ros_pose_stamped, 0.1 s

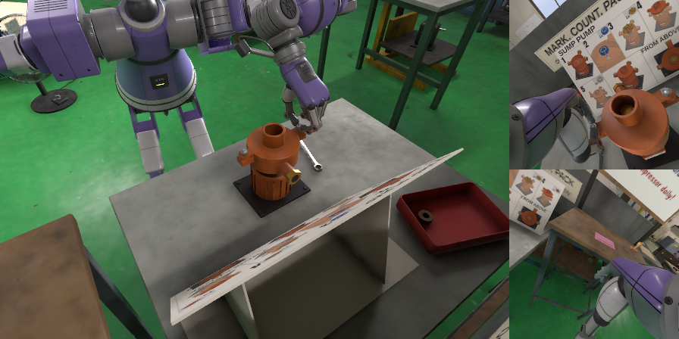R 419 -434 217, 0 0 -100, 100 0 0, 96, tips 15 -12 123, 21 106 124, 4 106 125, -13 107 122. L 508 238 144, 0 0 -100, -95 -32 0, 2, tips 18 -34 106, 18 -58 108, 7 -44 69, -10 -40 61. Base. Camera 959 -34 550, -66 24 -71, 36 93 -2
right_pose: {position: {x: 0.4195, y: -0.4336, z: 0.2167}, orientation: {x: -0.707, y: -0.707, z: 0.000, w: 0.000}}
right_gripper: {position: 0.0960}
right_thumb: {thumb_x: 0.0149, thumb_y: -0.0120, thumb_z: 0.1231}
right_index: {index_x: 0.0211, index_y: 0.1056, index_z: 0.1242}
right_middle: {middle_x: 0.0039, middle_y: 0.1063, middle_z: 0.1253}
right_ring: {ring_x: -0.0126, ring_y: 0.1067, ring_z: 0.1216}
left_pose: {position: {x: 0.5082, y: 0.2376, z: 0.1438}, orientation: {x: 0.812, y: -0.584, z: -0.002, w: 0.001}}
left_gripper: {position: 0.0018}
left_thumb: {thumb_x: 0.0182, thumb_y: -0.0341, thumb_z: 0.1057}
left_index: {index_x: 0.0183, index_y: -0.0581, index_z: 0.1076}
left_middle: {middle_x: 0.0068, middle_y: -0.0437, middle_z: 0.0688}
left_ring: {ring_x: -0.0099, ring_y: -0.0401, ring_z: 0.0608}
base: {forward: 0.0000, left: 0.0000, turn_left: 0.000}

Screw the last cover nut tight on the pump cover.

right_pose: {position: {x: 0.4195, y: -0.4338, z: 0.2169}, orientation: {x: -0.707, y: -0.707, z: 0.000, w: 0.000}}
left_pose: {position: {x: 0.5097, y: 0.2377, z: 0.1429}, orientation: {x: 0.645, y: -0.764, z: -0.002, w: 0.000}}
left_gripper: {position: 0.0000}
left_thumb: {thumb_x: 0.0177, thumb_y: -0.0387, thumb_z: 0.1034}
left_index: {index_x: 0.0194, index_y: -0.0520, index_z: 0.1046}
left_middle: {middle_x: 0.0068, middle_y: -0.0437, middle_z: 0.0663}
left_ring: {ring_x: -0.0099, ring_y: -0.0406, ring_z: 0.0581}
base: {forward: -0.0001, left: 0.0000, turn_left: 0.000}
